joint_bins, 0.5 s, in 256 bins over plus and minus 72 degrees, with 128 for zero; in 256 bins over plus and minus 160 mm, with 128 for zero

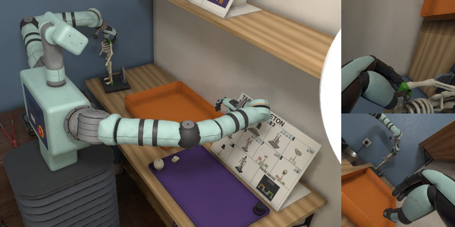R joints 76 61 -61 44 -63 113 53, 556 -301 262, 0 50 -87, 0 87 50, 25, tips 13 21 105, 17 58 105, 4 58 105. L joints 58 107 -48 106 98 -66 22, 474 498 294, 9 43 -90, -97 24 2, 7, tips 11 -27 104, 17 -47 104, 4 -47 105. Torso joints 293. Base. Camera -274 -1128 1059, 47 67 -57, 82 -57 2

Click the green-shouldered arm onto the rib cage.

127 129 128 129 128 128 128 80 128 128 128 128 128 128 128 128 128 130 129 130 128 131 124 128 0 128 128 128 128 128 128 128 128 128 128 128 128 128
